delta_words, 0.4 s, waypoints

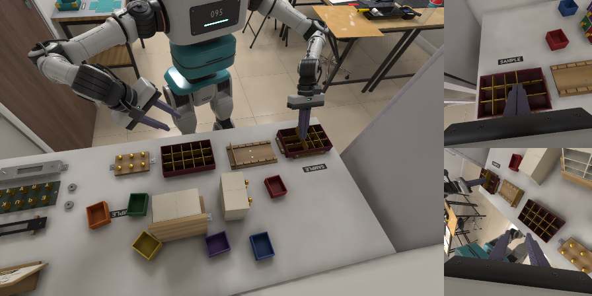R -136 521 448, 46 82 34, -66 57 -49, 44. L 361 687 533, 11 84 -53, -98 0 -20, 1. Base. Camera 744, 4 83 56, 100 -5 0

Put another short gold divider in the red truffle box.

R right 0 tipnear 1 L down 10 ccw 1 close 1 B500500500
